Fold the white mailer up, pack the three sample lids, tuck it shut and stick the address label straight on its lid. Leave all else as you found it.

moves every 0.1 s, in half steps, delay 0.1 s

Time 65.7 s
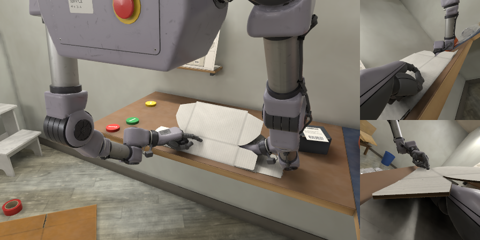C525 R555647455469593518418464544029t556604575i530643598m505653602r480645598l455623584e564560387 L509633461562576520428565477000t533422595i527388621m505460564r489462559l473464554e431573388

Ri499495505r500499501
Rr500499502 Li499510503
Rr501500500
Li499510504
Ri499496504r500501498
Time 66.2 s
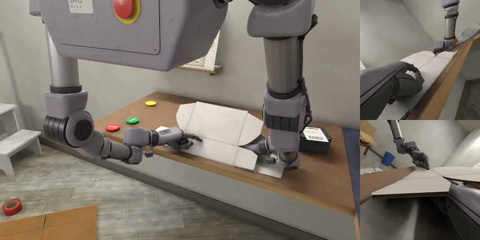C525 R555647455468593518418464544029t556604575i530642599m505653602r480645598l455623584e564560387 L509633461562576520428565477000t533422595i527389621m505460564r489462559l473464554e431573388

Ri499496503m500492509r500500499 Li499511504
Ri499496503r500499500
Ri499497502 Li499510503
Ri500498501m500493508r500500501
Ri500499500
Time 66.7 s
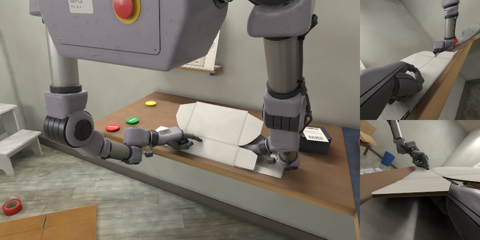C525 R555647455468593517418464544029t556604575i530642598m505653602r480644597l455623584e564560387 L509633461562576520428566477000t533422595i527389621m505460564r489462559l473464554e431573388

Ri500500499m500492508 Li499510503
Ri500500498m500492508
Ri500501497r500498502
Ri500501496m500493507 Li499511503
Ri500502495m500492508r500498502
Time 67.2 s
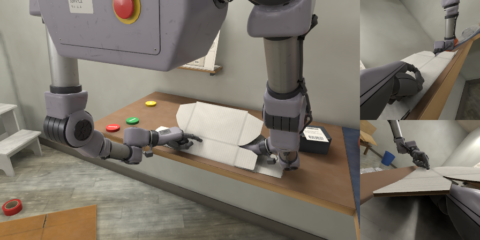C525 R555647455469593517418464544030t556604575i530644597m505654601r480645597l455623584e564560387 L509633461562576520428566477000t533422595i526389621m505460564r489462559l473464554e431573388

Ri500502495m500491509r500499500
Ri500500498m500490510
Ri500500501r500498502
Rm500489511r500498502
Ri500500502 L492498488498498502500
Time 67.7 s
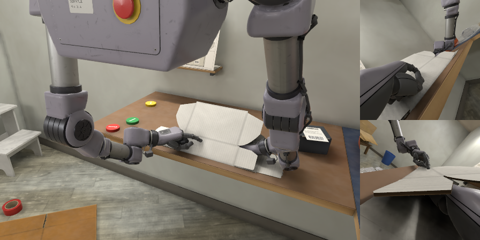C525 R555647455469594517418465545031t556604575i531645592m505655600r480646595l455623584e563560387 L509633461562576520428566477000t533422595i526390621m505460564r489462559l473464554e431573388

Ri500498504m500488512 L483484468500498500500
Rr500498503 L475478451500498496500
L471482441502496492500i500506501
Rm500488512r500498503 L466494439504494488500
L463508441506490486500i501494498
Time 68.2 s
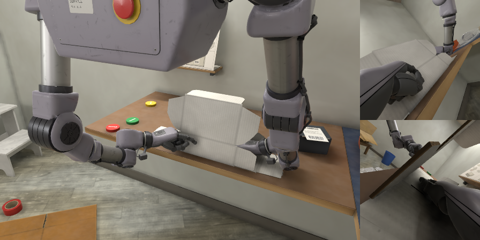C525 R555647455469594517418465544031t556604575i531645595m505654600r480646596l455623584e563560387 L505629453564574522430568476000t533422595i525400624m505460564r489462559l473464554e427570379

Rm500488513r500497503 L469514453504490490500i501490497
Rm500487513 L483510474i501490497
Ri500498502 Li501494498
Rr500497503 Li500496499
Ri500498502r500497504 Li500498500
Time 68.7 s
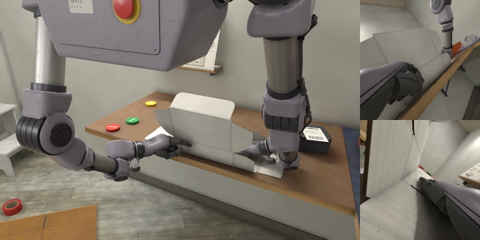C525 R555647455469593518418464544030t556604575i530644596m505654601r480645597l455623584e563560387 L499631445568568527436573475000t533422595i526392621m505460564r489462559l473464554e426568371

Ri500497503
hold
Rm500487512 L502502496500500498500
hold
hold
Ri500497503r500498502
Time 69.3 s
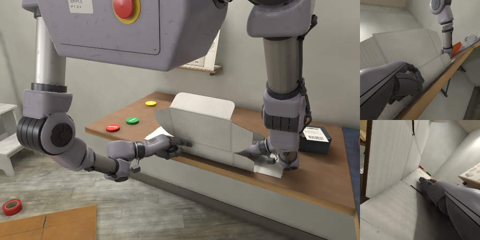C525 R555647455469593518418464544029t556604575i530643597m505653602r480644598l455623584e563560387 L499631444568568527437573475000t533422595i526390621m505460564r489462559l473464554e426568372

hold
Rm500488512 L494500498500502502500
Ri500497504 L466498507496512510500
L436496518494524518500
L419494528495530524500
L419494530495530524500
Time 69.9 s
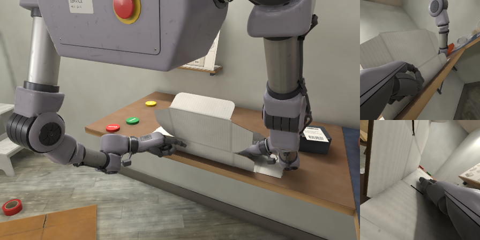C525 R555647455469593518418464544029t556604575i530643597m505654602r480645598l455623584e563560387 L493631446565573521430569479000t533422595i526390621m505460564r489462559l473464554e419568375

L427498536495530524500
L437500544497530524500
R500514494 L451502555499530524500
Ri500497503 L458506561499532524500
L462506563499530524500
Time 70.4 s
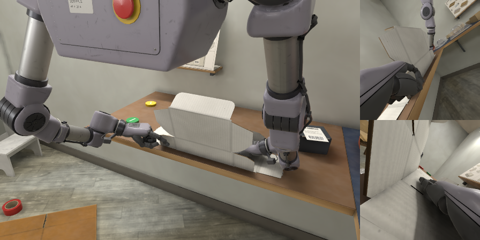C525 R555647455469593518418464544029t556604575i530643597m505653602r480644598l455623584e564560387 L474631457549587501413549500000t533422595i526390621m505460564r489462559l473464554e401567394

L466504565501532524500
L484494562502532520500
Rr500499501 L503484558502534518500
L517480554504534518500
L523482547504532518500
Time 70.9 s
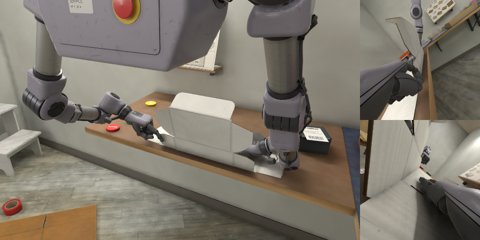C525 R555647455469593518418464544029t556604575i530643597m505653602r480644598l455623584e564560387 L470630473532594491410533527000t533422595i526390621m505460564r489462559l473464554e403567418

Ri500498503 L533488549506530518500
L541492549506528518500
L551496547506526516500
L559500541506524514500
Ri499496504 L565504528508522512500i500499500
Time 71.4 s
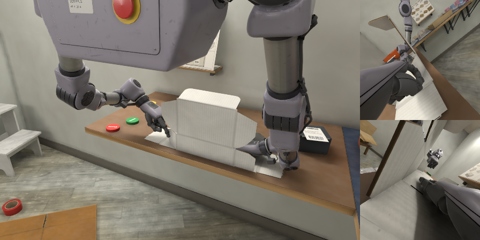C525 R555647455469593518418464544029t556604575i530643597m505653602r480645597l455623584e564560387 L479628485515598491416518551000t533422595i526390621m505460564r489462559l473464554e418566436

L566504514508522512500
Ri499496503 L564502500508520512500
Ri500498502 L560498489508518510500i500499499
L549490477508516510500i500498499
Ri500497503 L541484467508516510500i500498499
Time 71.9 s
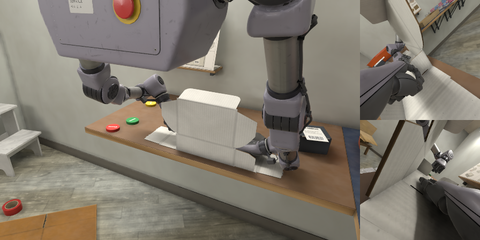C525 R555647455469593518418464544029t556604575i530643597m505653602r480645598l455623584e564560387 L494628487504600496425506566000t533422595i526391622m505460564r489462559l473464554e436564443

Ri500497503 L533484457506514506500
L523490449502512504500
L517498446500508502500
L513504446500504500500
Ri499497504 L503506466
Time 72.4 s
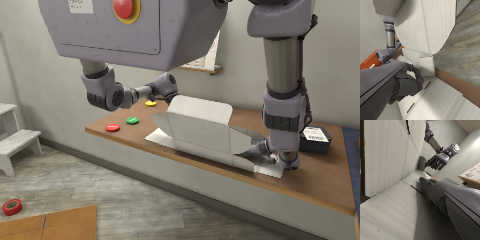C525 R555647455469593518418464544029t556604575i530643597m505653602r480645598l455623584e564560387 L501625476500600500433500574000t533422595i526390621m505460564r489462559l473464554e442568435

L500502486
hold
Ri499497503
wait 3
Li500500499
hold
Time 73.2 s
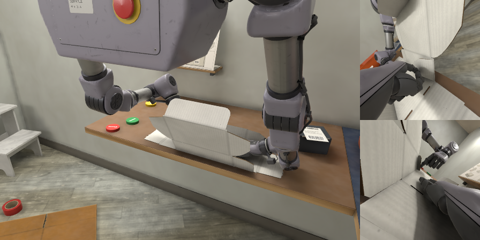C525 R555647455469593518418464544029t556604575i530643597m505653602r480645598l455623584e564560387 L501626473500600500433500574000t533422595i527389621m505460564r489462559l473464554e441569431

hold
Li500501500
Rr500499501
hold
Li500500501
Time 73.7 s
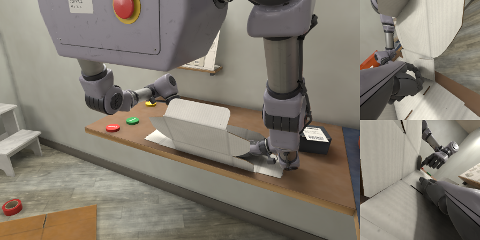C525 R555647455469593518418464544029t556604575i530643597m505653602r480645598l455623584e564560387 L501626473500600500433500574000t533422595i526390620m505460564r489462559l473464554e441569431

Li500500501
L498502502i500501501
Rm500488511 L493500528500498500500i500499500
L483498558500494500500
L468498571496486496500
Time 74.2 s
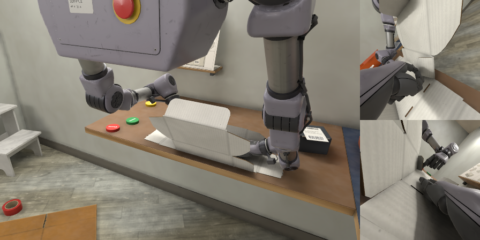C525 R555647455469593518418464544029t556604575i530643597m505653602r480645597l455623584e563560387 L500626477500600500432500573000t533422595i526390621m505460564r489462559l473464554e441568433

L454496565492480492500
L437482560492476492500
L434466562496474492500
L440472562498470496500
Rm499488512 L450486563500464500500
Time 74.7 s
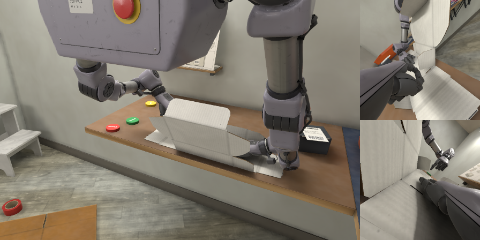C525 R555647455469593518418464544029t556604575i530643597m505653602r480645597l455623584e563560387 L489622493506600495421508561000t533422595i526390621m505460564r489462559l473464554e432563445

Ri499497504 L460496563502460504500
L468498563504460506500
Ri499497504 L484504566504460506500
L508510568502462508500
Ri499498503 L533518553502468508500
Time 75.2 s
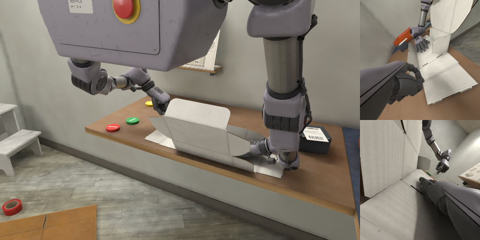C525 R555647455469593518418464544029t556604575i530643597m505653602r480645597l455623584e564560387 L480620511504600498404504528000t533422595i526390621m505460564r489462559l473464554e425559451

L553522529504476506500
Ri500499502 L556524497
Ri499498503 L543518471502498502500
L513510450500506502500
L484502438500508500500
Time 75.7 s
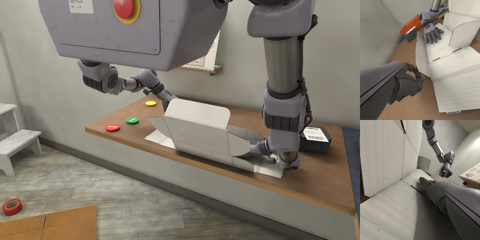C525 R555647455469593518418464544029t556604575i530643597m505653602r480645597l455623584e564560387 L491624514500600500401500515000t533422595i526390621m505460564r489462559l473464554e434558453

L478500433500508500500
Ri500498502 L490504430500508500500i500501500
L510508430498504500500
L522510431498496500500
Ri500499501r500499502 L533510441500486500500
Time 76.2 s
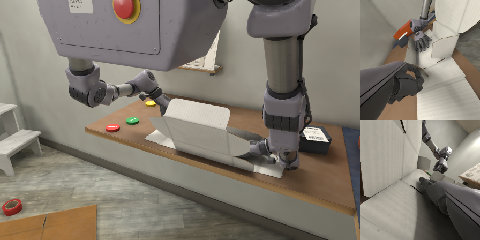C525 R555647455469593518418464544029t556604575i530643597m505653602r480645597l455623584e564560387 L489625497500600500402500519000t533422595i526391622m505460564r489462559l473464554e427566439

Ri500498502 L539508449500478500500
L543506457500470500500
Rr501498503 L545506465498464500500i500498500
Ri499497502r501497503 L543506475500462498500
Rr501496504 L544506481500462498500i500498499
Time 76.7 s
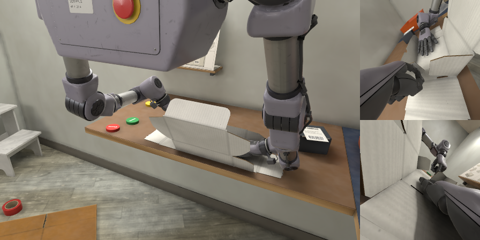C525 R555647455469593518418464544029t556604575i530643597m505653602r480645598l455623584e564560387 L499627486500600500400500494000t533422595i526391622m505460564r489462559l473464554e429571425

Rr501495506 L546506489500464500500i500498499
Ri500499502r501500500 L546506497500466500500
Ri500500501 L532504501500478500500
Rm499489511 Li500498499
Ri499498503m499488511r501498502
